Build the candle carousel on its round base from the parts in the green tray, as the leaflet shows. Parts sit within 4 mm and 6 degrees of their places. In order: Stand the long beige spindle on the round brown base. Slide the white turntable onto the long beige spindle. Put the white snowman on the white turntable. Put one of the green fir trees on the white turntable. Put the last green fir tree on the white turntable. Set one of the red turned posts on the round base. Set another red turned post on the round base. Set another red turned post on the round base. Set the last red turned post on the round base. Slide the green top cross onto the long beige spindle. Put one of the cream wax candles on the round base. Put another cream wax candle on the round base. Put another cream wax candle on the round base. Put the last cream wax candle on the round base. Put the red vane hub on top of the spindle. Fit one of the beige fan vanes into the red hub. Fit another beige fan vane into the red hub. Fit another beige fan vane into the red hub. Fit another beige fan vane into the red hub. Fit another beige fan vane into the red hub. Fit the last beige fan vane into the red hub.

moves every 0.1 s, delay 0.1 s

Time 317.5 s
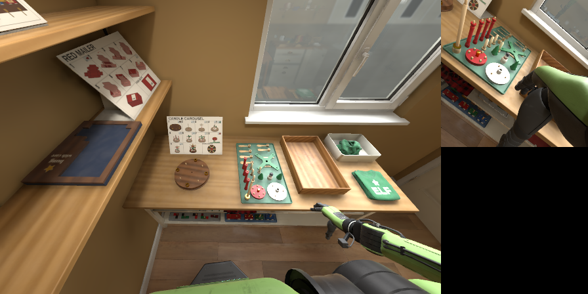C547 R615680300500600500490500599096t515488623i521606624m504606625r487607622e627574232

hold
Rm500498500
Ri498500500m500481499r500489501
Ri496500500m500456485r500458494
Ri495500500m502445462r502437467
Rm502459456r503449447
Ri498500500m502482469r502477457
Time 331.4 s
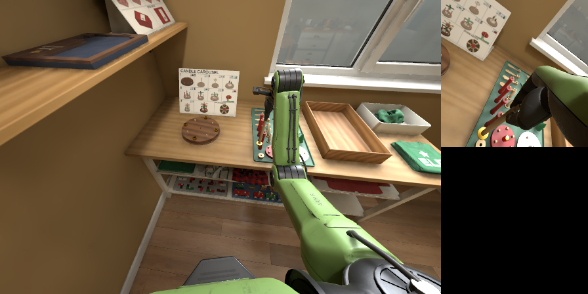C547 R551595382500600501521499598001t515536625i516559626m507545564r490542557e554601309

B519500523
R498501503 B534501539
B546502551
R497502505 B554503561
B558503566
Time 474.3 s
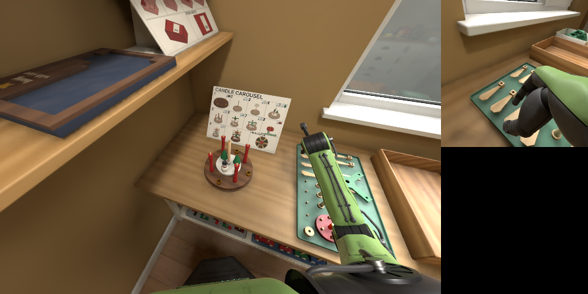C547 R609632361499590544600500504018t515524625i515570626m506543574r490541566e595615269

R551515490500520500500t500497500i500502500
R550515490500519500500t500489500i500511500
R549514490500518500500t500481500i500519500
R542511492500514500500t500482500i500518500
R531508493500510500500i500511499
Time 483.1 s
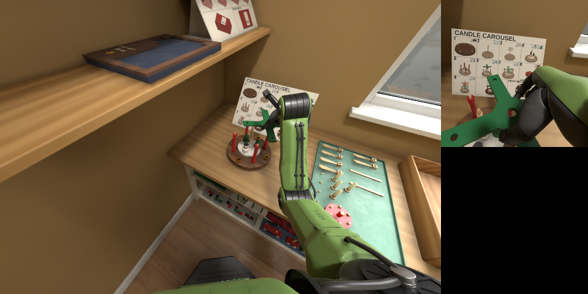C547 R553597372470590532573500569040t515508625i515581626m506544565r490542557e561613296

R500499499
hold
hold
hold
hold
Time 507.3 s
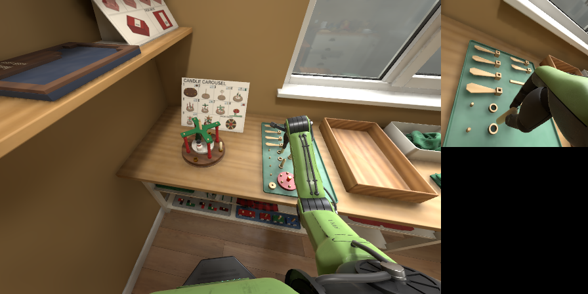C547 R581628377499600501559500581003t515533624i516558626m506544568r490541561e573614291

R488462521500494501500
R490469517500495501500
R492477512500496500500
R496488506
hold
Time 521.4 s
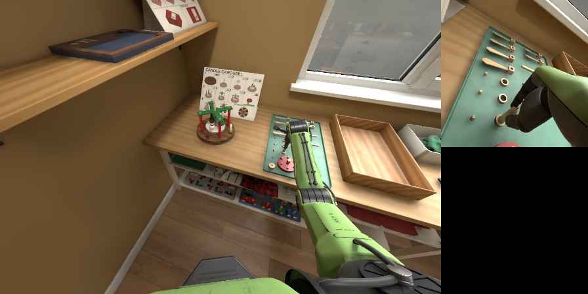C547 R591645386500600500559500580004t515533625i515561626m506544574r490540566e573612293

Rt500502499i500498499
Rt501505498i501495498m500500498r500500498
Rm500500497r500500497
Rt501506499i501495499
Rm500500497r500500497
Rm500500497
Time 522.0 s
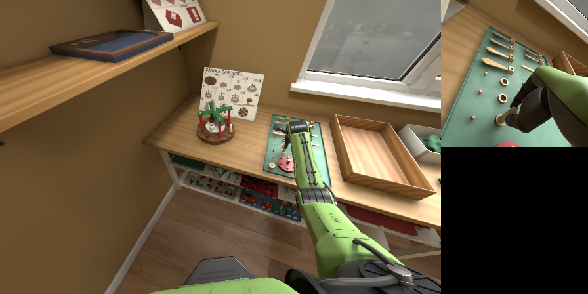C547 R591645386500600500559500580002t515534624i516560625m506544571r490540562e573612293

Rm500500497r500501498
R500499500
R500493500
R499484500
R495473502
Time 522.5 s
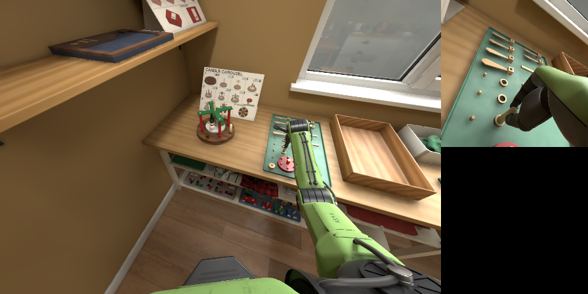C547 R591642386500600500560500580002t515535625i516560626m507544569r490541561e574611294

R489466504500498500500
R476465509500493501500
R464468514500489501500
R457470517500486501500
R456471517500485501500
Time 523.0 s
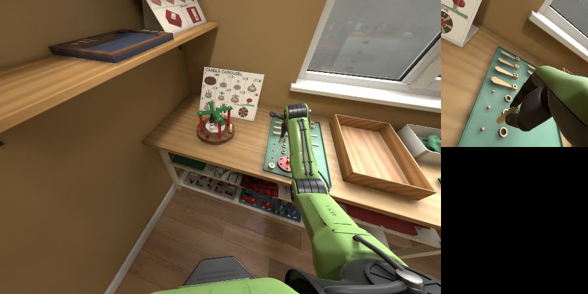C547 R578625391499600500548500588002t515535625i516560626m507544569r490541561e567606302

R456471517500485501500
R457470518500486501500
R457470518500486501500
R456470517501486501500
R456471517501486501500
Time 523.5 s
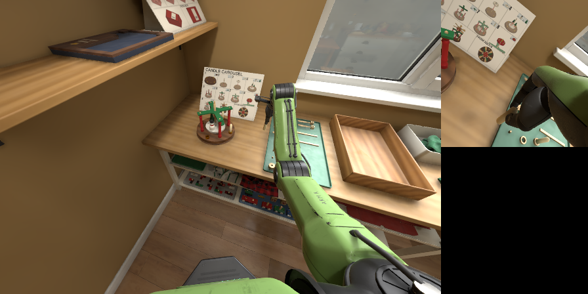C547 R555610400498600500524500597002t515535625i516560626m507544569r490541561e554596312

R459472516500487501500
R466476513500490501500
R474483510501493501500
R485491506501496500500
R495496502
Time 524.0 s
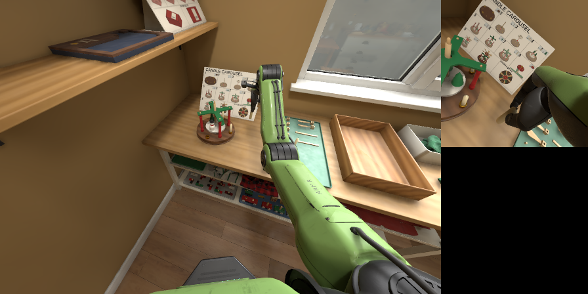C547 R540599406498600500508500600002t515535625i516560626m507544569r490541561e545585318

hold
hold
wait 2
R499501500
hold
hold
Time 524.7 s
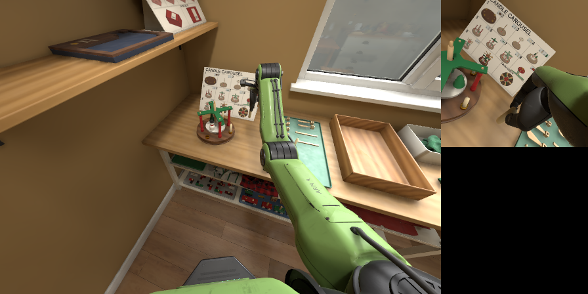C547 R539599406498600501507500600002t515535625i516560626m507544569r490541561e545585317

hold
B500500505
B500500518
R499500500500500500500 B501500536
R497500501 B501500552
B501500561
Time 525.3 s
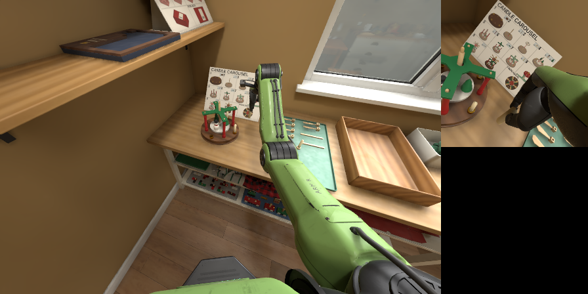C547 R539599406497600501507500600002t515535625i516560626m507544569r490541561e542585319

R499500500 B501500565
B501500560
B500500550
B500500535
B500500517
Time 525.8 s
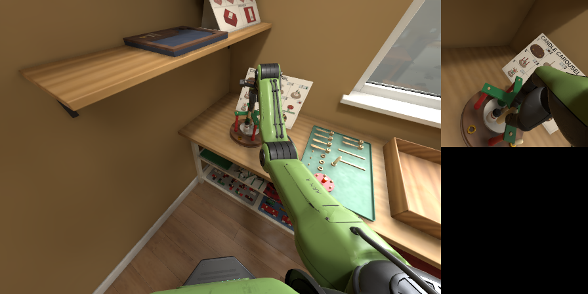C547 R539599406497600500507500600002t515535625i516560626m507544569r490541561e544585318

R501499499
R502500500
hold
hold
R499499500
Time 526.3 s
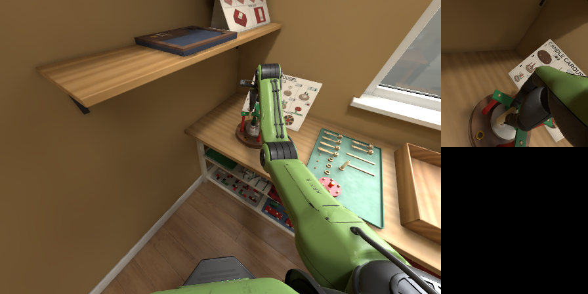C547 R539599406498600501507500600002t515535625i516560626m507544569r490541561e544585318

hold
hold
hold
hold
R499514500
R499530500500499499500
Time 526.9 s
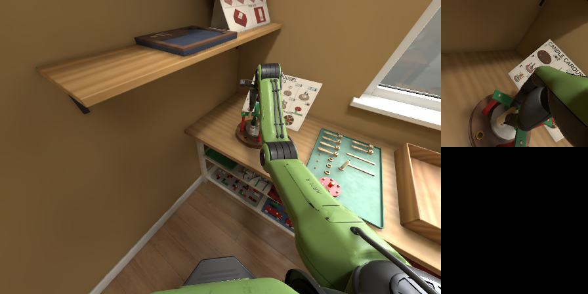C547 R539601406498600501507499600002t515535625i516560626m507544569r490541561e545586317

R499545499
R500550500501499499500
R499553499501498499500
R499549499501498499500
R499540499
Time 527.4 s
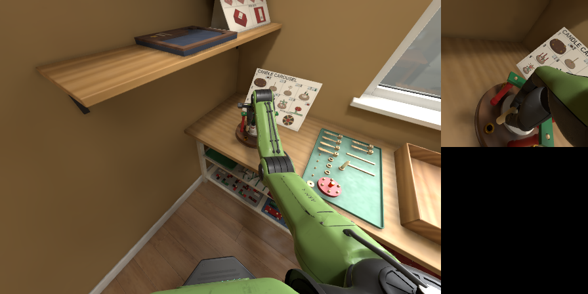C547 R539626406499600501505499600002t515535625i516560626m507544569r490541561e545598311

R500529500
R500516500
hold
hold
hold
hold
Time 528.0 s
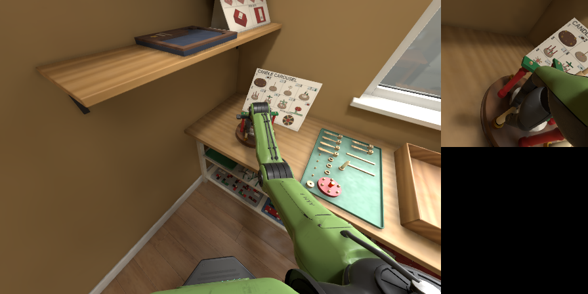C547 R539634406500600502505498600002t515535625i516560626m507544569r490541561e545601309

hold
R501499500
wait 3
R500500500
R500502500
R500505500
R500507500
R500505500
